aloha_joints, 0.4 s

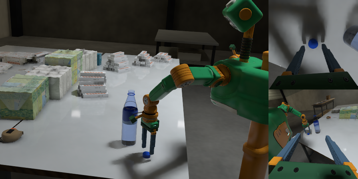R joints 10 43 27 125 -52 91 -19, 270 -110 328, 8 97 -21, 95 -14 -28, 80. L joints 35 106 -78 110 -89 47 86, 197 406 40, -1 -1 -100, 99 -15 -1, 54. Torso joints 774. Camera -647 1193 681, 74 -60 -31, -62 -78 6
[0.615, 1.854, -1.364, 1.912, -1.561, 0.818, 1.494, 0.68, 0.177, 0.744, 0.477, 2.179, -0.912, 1.584, -0.334, 1.00, 0.774]

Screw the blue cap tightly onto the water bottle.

[0.584, 1.775, -1.404, 1.834, -1.595, 0.753, 1.500, 0.68, 0.177, 0.744, 0.476, 2.179, -0.912, 1.584, -0.334, 1.00, 0.774]
